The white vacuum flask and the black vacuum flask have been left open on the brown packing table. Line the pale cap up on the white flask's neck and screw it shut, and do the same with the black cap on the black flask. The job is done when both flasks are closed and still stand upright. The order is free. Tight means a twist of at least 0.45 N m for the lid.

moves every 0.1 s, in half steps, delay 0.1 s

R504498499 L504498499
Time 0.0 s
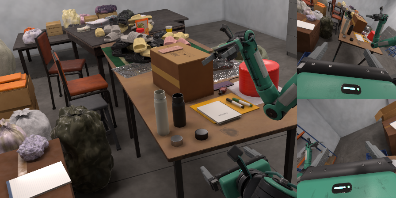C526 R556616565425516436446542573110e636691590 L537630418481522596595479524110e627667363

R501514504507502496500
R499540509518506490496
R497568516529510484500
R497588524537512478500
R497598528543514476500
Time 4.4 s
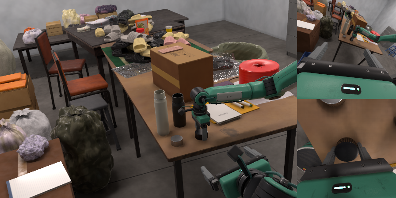C526 R545722591500600500474500596063e636674608 L537630418481522596595479524110e627668363

R501496497500500500490
R502496499500500500490
hold
R504498499
hold
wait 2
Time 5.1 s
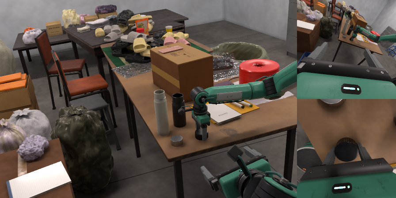C526 R545721591500600500474500596062e636674608 L537630418481522596595479524110e627667363

hold
R500472500504500507500
R499444503508502512500e505492509
R498420507509504516500e504486511
R493406511512504517500e502460531
R490396516512504519500e497440543
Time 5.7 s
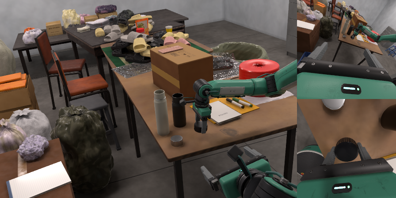C526 R544708592491599506476492597062e638672610 L537630418481522596595479524110e627668363

R488394521513506521500
R483394526513506521500
R479396534512504519500
R474412544509504516500
R472432551506504513500
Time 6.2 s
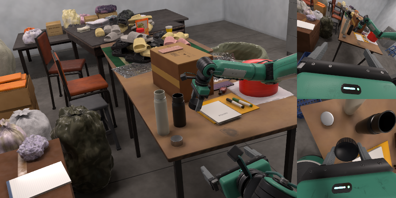C526 R539680600473595518483477596062e637659619 L537630418481522596595479524110e627668363

R474454550504504507500
R480474542503502503500
R488488523
hold
hold
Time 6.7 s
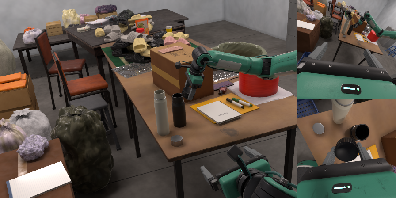C526 R533672610469593521486474595062e635654621 L537630418481522596595479524110e627668363

hold
R491498518497500497500e487496498
R477498539494500494500
R467500553493500492500
R463506556494500489500
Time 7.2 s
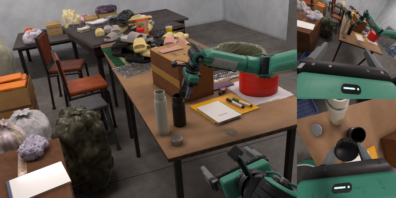C526 R529672615472594518485477596062e632652621 L537630418481522596595479524110e627667363

R471510547495500491500
R482512535496500495500
R493508517
hold
hold
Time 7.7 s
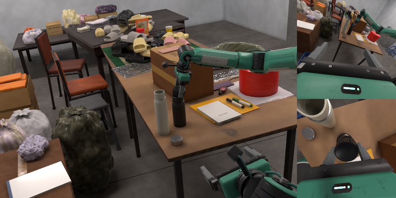C526 R523675625478597515484482597062e626645622 L537630418481522596595479524110e627667363

hold
R502498499
R502500499
R502504499
R502506499
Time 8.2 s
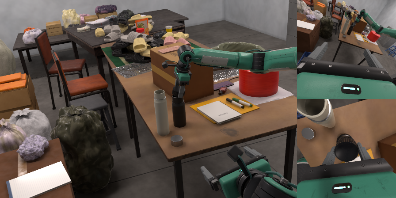C526 R523676625478596515484482597062e626645622 L537630418481522596595479524110e627667363

R500504500
R498502501
R497500503
R497500503499500498500
R499498503497500497500
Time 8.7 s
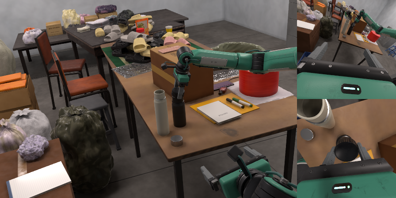C526 R522677626479597515484482597062e625646622 L537630418481522596595479524110e627667363

R500498500496500493500
R500502500492500490500
R500504500489500487500
R502504499489500485500
R504504499491500484500
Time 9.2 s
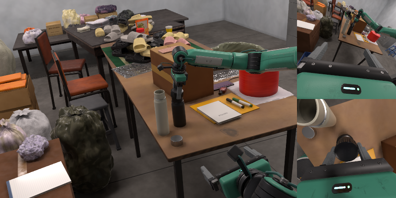C526 R521679626488599507483491598062e620644620 L537630418481522596595479524110e627667363

R504506499491500486500
R503508497492500488500
R505508496495500491500
R504508499497500497500
R504508499
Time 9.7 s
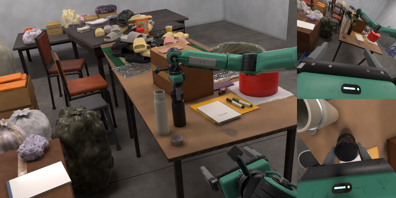C526 R521681626500600500482500598062e613644617 L537630418481522596595479524110e627667363

R504508499
R504508499
R502508499
R502506499
R503502497500500500500
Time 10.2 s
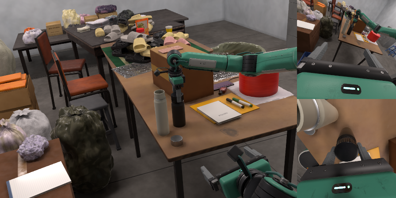C526 R521684626500600500482500598062e613645617 L537630418481522596595479524110e627667363

hold
R502504499
hold
hold
R503508497500506500500 L507516535499500503500
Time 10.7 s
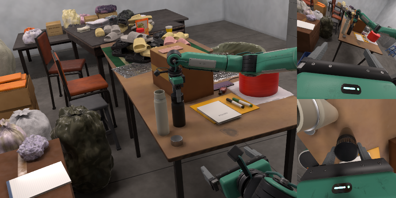C526 R521684626500600500482500598062e613645616 L537630418481522596595479524110e627667363

R504510499500516500500 L512534576495500504500
R504512499500540500500e494520489 L517544604493500504500
R502512499500566500500e493526483 L520550613493500504500
R504512499500586500500e493528483 L521554617493500504500
R504512499500600500500e498510494 L519554616493500504500
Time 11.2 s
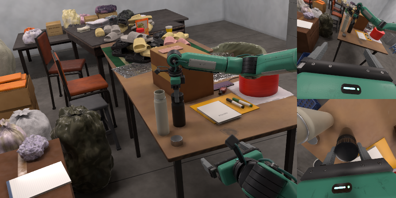C526 R521684626500600500520500598062e612648615 L540641442480527594595484525110e628675371

R504512499500606500500e499506498 L519552618494500506500
R504512499500608500500e499504498 L521552617494498506500
R506512498500608500500e501506497 L521554617493498504500
R506512498500606500500e501510496 L519552616493500504500
R506512498500606500500e499506498 L519552616491500505500
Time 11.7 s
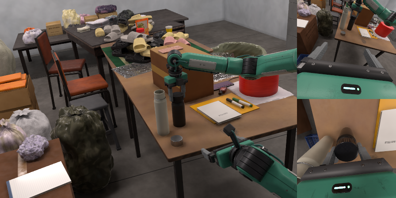C526 R522684627499600500593501537062e612649615 L545656475478532592596490527110e630683385

R505512496500608500500e496510495 L521554615491500505500
R505512496500608500500e499504498 L521552617493500504500
R505512496500606500500e499504498 L519552616493500504500
R505512496497604499500e500500500 L518552614494500506500
R504512494497602499500e499504498 L519550610494500506500
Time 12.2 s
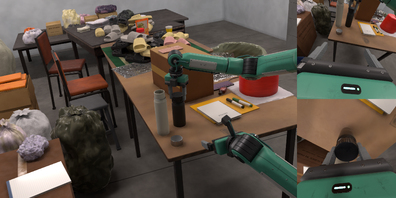C526 R522684627499600500581501442062e613649615 L549671508476537590596496527110e629688403

R504512494498588501500e497518490 L516544596493498504500
R504512494500570500500e494520487 L514534575494498502500
R503512495499540498500 L509518541
R503512495497514499500
L499500498
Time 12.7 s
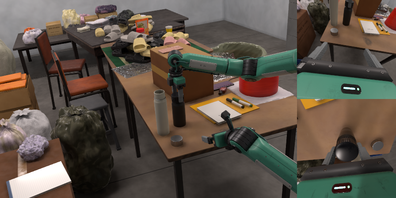C526 R522685626500600500533500406062e613650614 L552680528475541588596500528110e630689418

hold
hold
Le477484476
Le459466450
Le450456443
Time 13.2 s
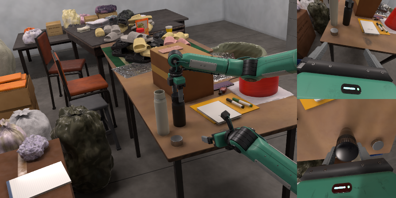C526 R522685627499600500532500405062e613650614 L552680528475541588596500528110e628687416

Le451448446
Le450442451
L501498497e452438457
Le454436462
Le456432468
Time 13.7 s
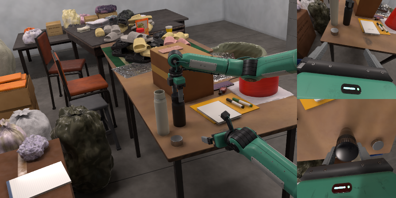C526 R522685626500600500532501405062e613650614 L552680528475541588596500528110e615673401

Le458428474
L501498497e460426479
R503490497498490501500 L499500498e471444488
R503454497500474500500 Le487476500
R507424489500450500500e499444523 L502498506501500502500
